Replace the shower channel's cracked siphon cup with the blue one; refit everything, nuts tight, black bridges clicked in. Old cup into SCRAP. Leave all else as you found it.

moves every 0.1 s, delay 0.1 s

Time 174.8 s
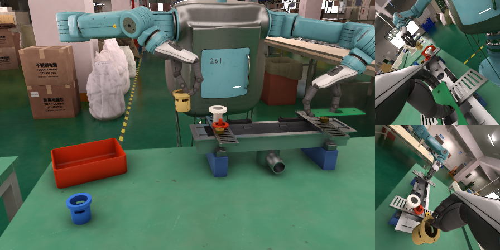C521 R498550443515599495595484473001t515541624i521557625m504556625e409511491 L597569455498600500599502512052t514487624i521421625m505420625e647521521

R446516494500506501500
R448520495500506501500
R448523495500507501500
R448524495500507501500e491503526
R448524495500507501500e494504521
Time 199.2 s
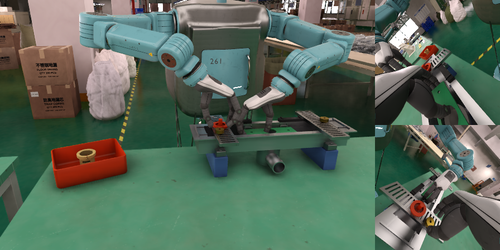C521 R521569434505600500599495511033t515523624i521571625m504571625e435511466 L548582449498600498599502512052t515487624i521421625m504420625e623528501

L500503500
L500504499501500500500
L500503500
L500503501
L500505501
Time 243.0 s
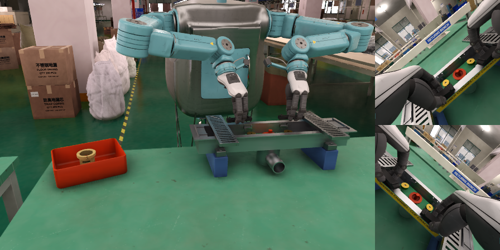C521 R539575460510599497522495403012t515533624i521559625m504560625e462516456 L580575464490599494496505600012t515467624i521440626m504439625e650522524

R503498496500481500500 L498498495500519500500
R504500494500481499500e482494505 L497499494500519500500
R504500493500481499500e483492505 L497500493500519500500
R504500493500481500500 L497500492500519500500
R504500493500481500500 L497500492500519500500
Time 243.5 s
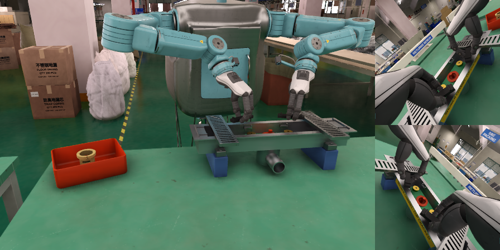C521 R540574457511599500553494416012t515533624i521559625m504560625e452512458 L578574462489599498531505595012t515467624i521440626m504439625e652518527

R504500493500481500500 L497500493500519500500
R504500493500482500500 L497500493500519500500
R505500493500482499500 L497499492500519500500
R505500493500481499500 L497500492500519500500
R504500493500481500500 L497500493500519500500e493499490
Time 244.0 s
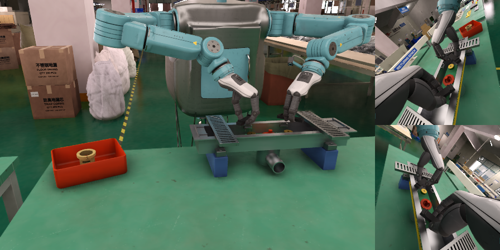C521 R543574454510599504578494438012t515533624i521559625m504560625e448510460 L577574458489599502561505579012t515467624i521440626m504439625e650516524

R504500494500481500500e505486499 L497500493499519500500
R505499494500481500500 L497500493499519500500
R505500493500481500500 L496501493500519500500
R504500493500481500500 L496500493500520499500
R504501494500482499500 L497501494500520499500
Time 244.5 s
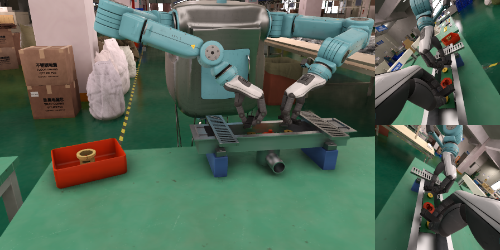C521 R545574451508599507595495469012t515533624i521559625m504560625e450504460 L575574454490599505584505554012t515467624i521440626m504439625e645518518

R503503496500482499500 L498503495500519500500
R503504497500481500500 L498505496500519500500e484506487
R502505498500481500500 L499505498500519500500e484504487
R501506500500483499500 L499505499500517500500
R500505500499489500500 L499504500500510500500
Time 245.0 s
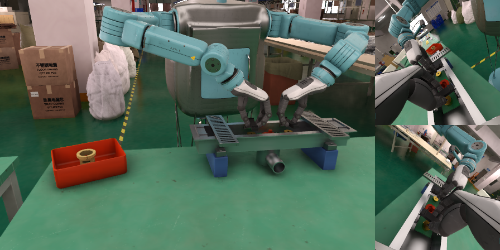C521 R547575448506599510600494501012t515533624i521559625m504560625e453510458 L574575452493599509598505522012t515467624i521440626m504439625e638522510

L500501500499504500500
R500500501500499500500
hold
hold
R499500500498500494500 L501501500500498505500
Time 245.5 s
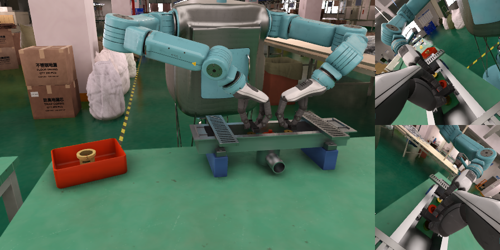C521 R547577449506599510599493511012t515533624i521559625m504560625e454513458 L574577452494599509599505512012t515467624i521440626m504439625e636523509

R498500501497501489500 L503501500500497510500
R497502501497501486500 L504503501498497513500
R498503501497501486500 L503503501496499512500
R498503502498500491500 L502503502496500508500t503481493
R499502503e496502502 L500501503499500503500
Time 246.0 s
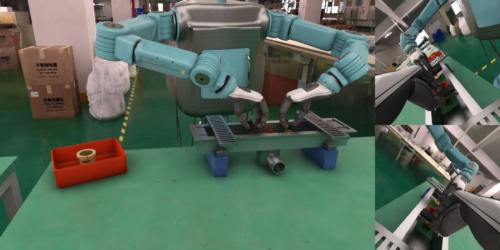C521 R547577449524597506596476511012t515533624i521559625m504560625e446520461 L575577452478597505597521515012t515467624i521440626m504439625e639529514

R500502502504499500500e502501499 L499502502504501501500
R500503500507499501500 L500503500507501501500
R498503499506499501500 L501503499
R498501500502499501500 L503501500502501499500
R499501500500500506500 L502501500501500494500
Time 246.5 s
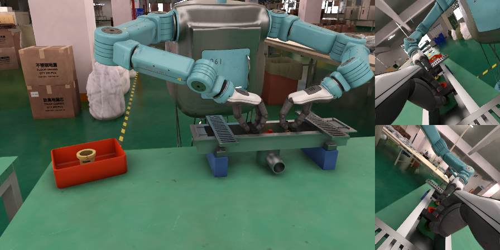C521 R546578449525596512596473510012t515533624i521559625m504560625e446522461 L575579452474596510596524515012t516467624i521440626m504439625e638531513

R501502500499500511500 L499502499502500489500
R503503501498500514500 L498503499502500486500e493482490
R504504501498500514500 L497503499501500486500
R502503501499500509500 L498502500500500491500
hold
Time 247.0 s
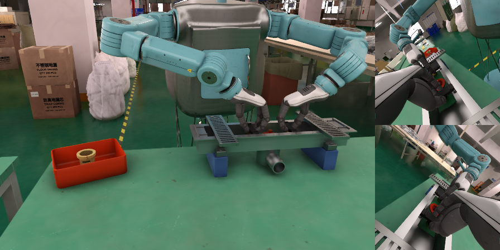C521 R546580449508599510599491511012t515533624i521559625m504560625e453515458 L575580452492599513599506515012t516466624i521440626m504439625e635525509

R500501500
hold
hold
Rt503527489i499482492m501490495 Lt504473488i498521491m500510496
R500502500t504536482i499475488m501487493 L500502500t505463481i498528486m500513494
R500504500t505537481i499475488m501487493 L500504500
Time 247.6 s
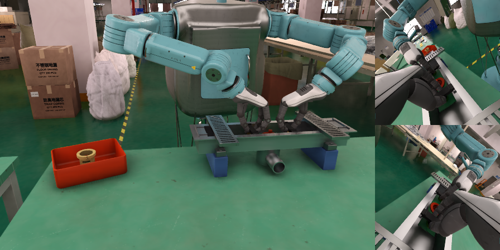C521 R546580449505599509599494511011t515533624i520559625m504560625e454514458 L575580452494599513599504515011t515466624i519440626m504439625e635524508

R500505500t505537481i499475488m500486494 L500506500t506463480i500528486m501513494
R500507500 L501508500
R500510501 L501510500
R500512501 L500512500
R500514501 L501514500501500499500
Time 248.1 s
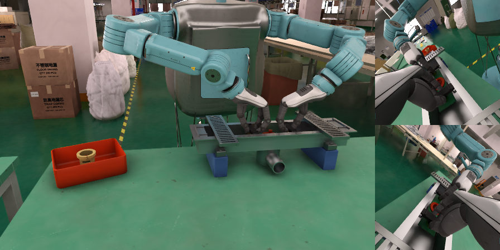C521 R546580449506599509599493511010t515534624i523558625m504560625e454514458 L575580452494599512599504515011t516466624i521441625m504440624e635525508

hold
hold
R499515501 L501514501
R499516501 L501516501
R499517501 L501517500
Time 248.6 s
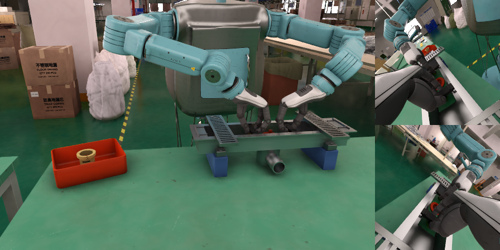C521 R547580449506599508599493510010t515533624i523558625m504559625e454515458 L574580452494599512599504515011t516466624i522441625m504440624e634525508

R499518501 L501518500
R500518501 Lt504461480i498526487
hold
hold
R499511501t505535483i497478490m501489495 L502511500t504464483i499524489m501511496
R499504501t504533485i497479491m501490496 L502504500t504466484i499522490m501510496
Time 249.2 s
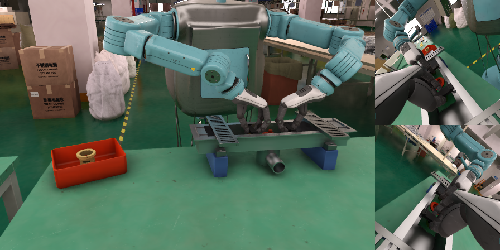C521 R547581449506599508599493510010t515533624i523558625m504559624e454515458 L574581452494599512599504515011t516466624i521442625m504441624e634525508

R499501501t504531486i498480491 L502501500t504468486i499521491m501510497
R500498501t504530487 L501499500t504469486m500510496
Rt504529488i496481492m500490496 L501498499t504470487m500509496
Rt502529488 Li504520492
Rm500491496 Lt505471488m501509496
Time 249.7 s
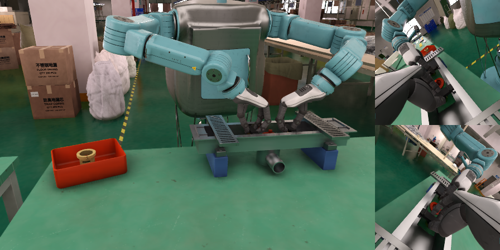C521 R546580449505599509599494510011t515533624i523558625m504559625e454515458 L574580453495599513599503515011t514466624i516441625m503440625e635525508

hold
R500499500
Rt502515496i501490497m501495498e500496500 L501500500t501485495i500510496m500505498
R500501500t501500500i501500500m500499500 L501501500t499500500i499500500m499500500
Rt500499500i500501500m500501500 Lt500501500i499499500m500499500
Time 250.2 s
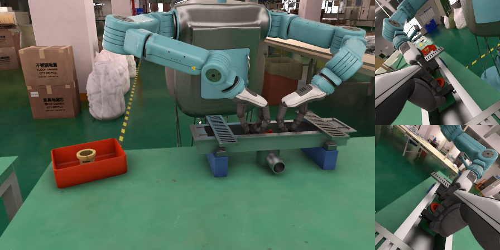C521 R546580449505599509599494511012t514533624i520559626m504560626e454514458 L575580452495599513599503515012t515467624i520440625m503439625e635525508

Rt500499500i499501500m500502500 Lt500501500i500499500m500499500
Rt500499499i499502499m500502499 Lt500502500i500499500m500498500
Rt500498500i499502500m500503500 Lt500502500i500498500m500498500
R500497500t501495500i501506500m500505500 L500497499t500506500i500495500m501494500
R500490500t501496500 L500490499t501504500i501494499m501495500
R498484499t501496500i502506500m500505500 L501484500t501504500m501495500
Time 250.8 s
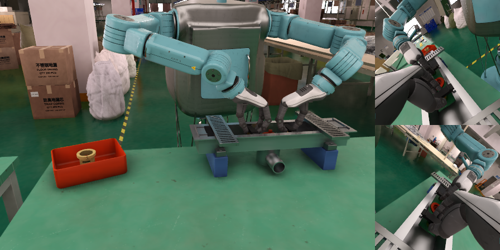C521 R546580449505599509599494511020t514529624i519564625m504564625e454514458 L575580452495599513599503515021t514471624i519436626m503435625e635525508

R495484499t501492500i501509500m500509500 L504484501499500500500t500508500i501492500m500492500
R487487498498500501500t500487501i501513500m500513500 L513488502497501500500t500513500i501488500m500488500e511490508
R474492497496500501500t500485501i500514500m500514500 L527492504495501499500t500515500i501486500m500486500
R462497496495500502500t500490500i500509500e469493512 L537496506493501498500m500491500
R457499495495499502500e466495515 L542499506492501498500
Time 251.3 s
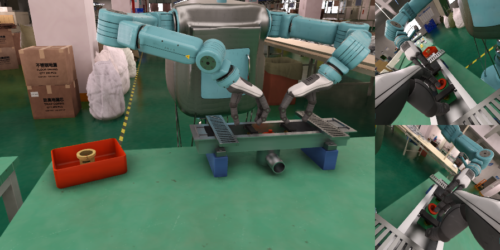C521 R540573448505600506599495511050t515515625i521579626m504579626e448510460 L581573453496600509599503514049t515485624i521421625m504420625e639520512

R462501496496499502500e469498515 L539501505494501499500
R472502497e479501511 L529503504497501499500
R483502497 L516503502
L506501500
R499501500 L502500500500500500500
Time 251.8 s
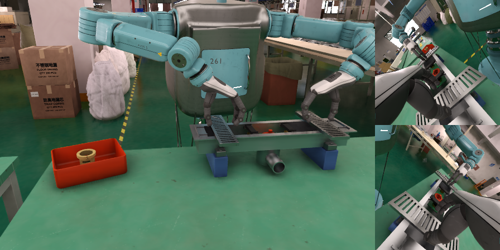C521 R524573446502600501599498512059t515510624i521583626m504584625e434509466 L597573455498600500599502513059t515490624i521416625m504416625e647520521

hold
hold
R500505500 L499505500
R500510500 L499510500
R500512500 L500513500
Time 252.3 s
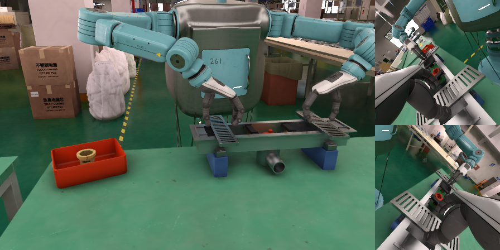C521 R523574446502600501599498512059t515510624i521583626m504584625e434509466 L598574455498600500599502513059t515490624i521416625m504416625e648521521

R500511500499500500500 L501511500
R500507500 L500507500
R500503500
Lt500501500
Rt500504500i500498500m500497500 Lt500496500i500503500m500503500
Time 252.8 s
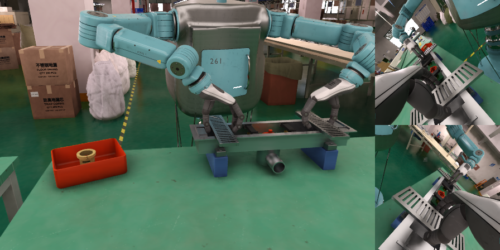C521 R523578446502600500599498512058t515510624i521583626m504584625e435511466 L598578455498600500599502513059t515490624i521416625m504416625e647523521

Rt500506500i500492500m500491500 Lt500494500i500509500m500508500
Rt500506500i500489500m500489500 Li500511500m500511500
Rt500505500i500495500m500494500 Lt500501500i500505500m500505500
Rm500499500 Lt500497500i500501500m500499500
Rt501514499i500494499m501498499 Lt501486498i500505499m500501499
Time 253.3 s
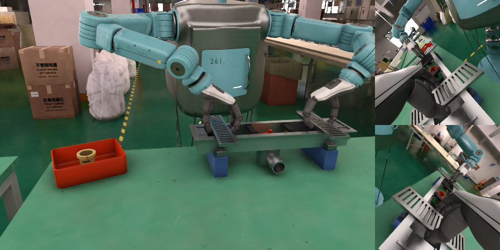C521 R523578446502600500599498512048t515513625i521576626m504576626e435511466 L598578455498600500599502513049t515488624i521424625m504424625e647523521

Rt501522497i500488498m501494498 Lt502477496i500510498m500505498
Rt502523495i500486497m500492497 Lt502477496i500513498m500507498
R500499500t502524495i500484497m500490498 L500499500t501477496i500515497m500509498
R500493500m500490498 L500493500
R501487500500501500500 L499487500500499500500i499516497
R502488500501508500500 L498488500500493500500
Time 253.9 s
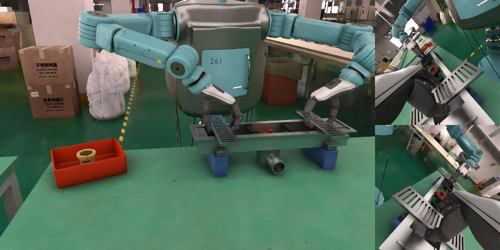C521 R523577446502600500599498512046t515516625i522576626m504577626e435511466 L598577455498600500599502513046t515484624i522424625m504423625e647523521

R502493501501514501500 L498493500501486499500
R503497501501518501500e498485502 L497497500501482499500
R503498501501519501500 L497498499501481499500
R503498501501519501500 L497498500501481499500e507491508
R504498501501520501500 L496498500501481499500
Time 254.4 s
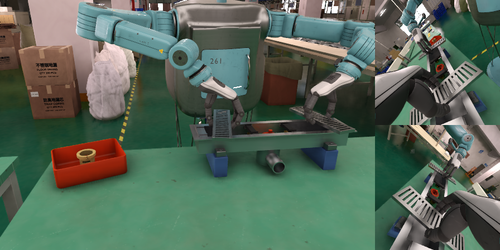C521 R524574446501600501599499488045t515516625i522576626m504576626e434505467 L597574455499600501593500536046t515484624i521424625m504423625e650520524

R504499501501520501500 L496498500501480500500
R504498500501520501500 L497499499501480500500
R503499500501519501500 L497499499501481499500
R503499500501519501500 L496498500501481499500
R503499501501520501500 L496498500501481499500e500490500
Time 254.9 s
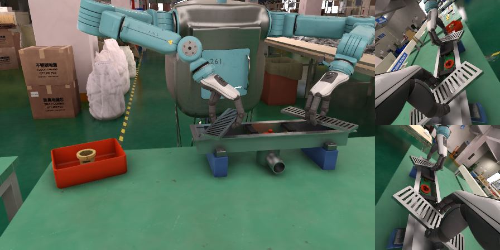C521 R526573446499600503589502454045t515516625i522576626m504576626e436503466 L595574455500600503575498566046t515484624i521424625m504423625e652516527

R504499501501520501500 L497499500501481499500e499490499
R504498501501520501500 L496499499501480499500
R503499501501519501500 L496499499501480500500
R503499501501519501500 L496498500502481500500
R503499501501520501500 L497498500502481499500
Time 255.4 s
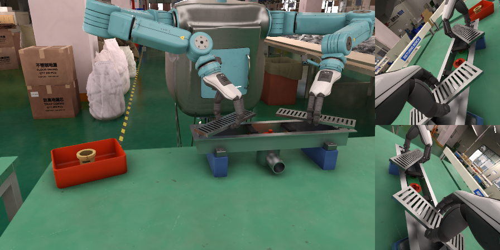C521 R528573447498600505567504426045t515516625i522576626m504576626e441504463 L593573454500600505548496588046t515484624i521424625m504423625e652512527

R503499501501520501500 L497498499501480499500
R504499501501519501500e519496493 L496499500501480499500
R504499500501519502500 L496499500501481499500
R503498500501519502500 L497499500501481499500
R503499501502519501500 L497499499501481499500e491497488
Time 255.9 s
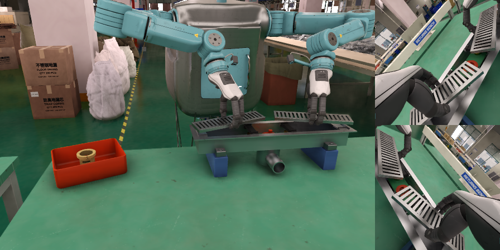C521 R529573447498600507537507407045t515516625i522576626m504576626e450503460 L591573454500600507515493599046t515484624i521424625m504423625e650512523

R503500501501518501500 L496500499501482499500
R506503501501513501500 L493502499501487499500
R508506501500506501500 L492505500501494500500
R506505501500502500500 L494504500500498500500
hold
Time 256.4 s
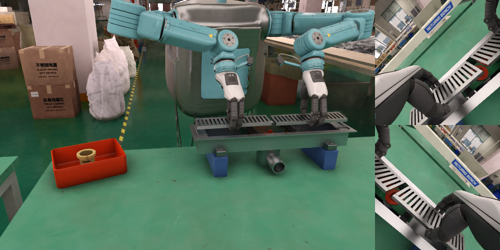C521 R532574447499600509512509401045t515516625i522576626m504576626e459505457 L588574454499600509489491599046t515484624i521424625m504423625e645512517

hold
hold
R501501500500499501500 L499502500501500501500
R502503500 L499503500
R502504500 L499504500501500501500
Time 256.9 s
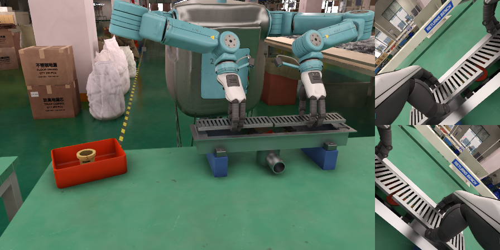C521 R533575447498600509512509401045t515516625i522576626m504576626e460505457 L588575454499600509488491599046t515484624i521424625m504423625e645512517

R501505501 L500505500
R500505501 L500505500
R500504500 L500504500
R500502497 L500502497
R500501495e500497500 L500501495
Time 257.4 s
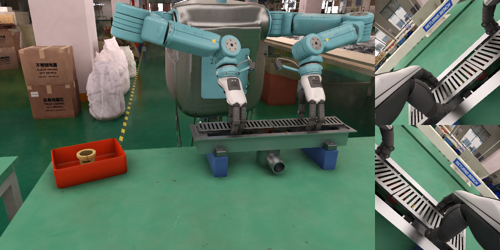C521 R533577448498600509512509401045t515516625i522576626m504576626e461507457 L587577454498599510488490599046t515484624i521424625m504423625e644514516

R500501496497500500500 L500501497497500500500
R500501499494500499500 L500502500494500499500t502476495i500514497m501506499
R500502501492500499500 L500502501493500499500
R500502502492500499500 L500502502493500499500e503501504
R500501502 L500501502495500500500
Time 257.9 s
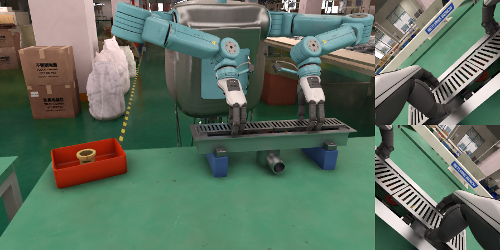C521 R533578446499600502512502401045t516515625i522575626m504576626e462507457 L587578453499600503488497599046t515485624i521425625m504424625e645515517

R500500502 L500500502
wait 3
R500501500t501513498i499492499m500496499 L500501500t501488498i500507499m500504499
Rt500501500i500499500m500499500 Lt499500500i500501500m500501500
Rt500499500i500501500m500501500 Lt500501500i500499500m500499500
Rt500499500i500502500m500502500 Lt500501500i500498500m500498500
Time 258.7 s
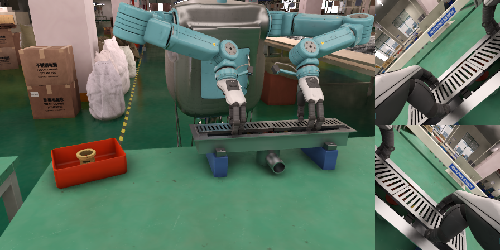C521 R533578447500600498512498401047t516514625i521576626m504576626e463507456 L587578453499600499488501599047t515486624i521424625m504423625e646515518

Rt500498500i500502500m500502500 Lt500501500i500498500m500497500
R500499501t500499500i501500500m500501500 L500500500t500502500i500497500m500496500
R500490500500499500500t500493500i500506500m500507500 L500494500t500504500i500497500m500495500
R500478500500497500500t500486499i500512499m500513499 L500485500500501500500t500505500
R499463500500491500500t500486499i499514499m500513499 L500472500500506500500t500508500i500493500m500491500
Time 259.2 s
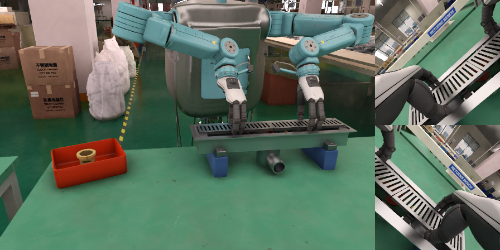C521 R533576447499600498514498401057t515510625i522582626m504582626e462506457 L587577454499600499488501599055t515489624i521419625m504419625e646515518

R497454499501485500500t500493500i500508500m500507500e476470510 L500464500500511500500t500510500i500489500m500490500
R490456495501481500500t500499500m500502500e465473514 L503461499501514499500t500507500
R482466492501481500500 L507463498501515499500
R477482489501484500500 L515473496501516500500
R478492489501488500500 L521481495500516500500
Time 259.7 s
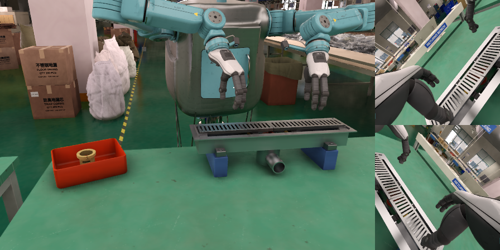C521 R528556445500600499540499409076t515501624i522592626m504592625e448495462 L589559453500600500510500599075t515498624i522408625m504408625e649506523

R487498494501493500500 L522490495500512500500
R495499498 L518496496500508500500
L511499497500505500500
hold
hold
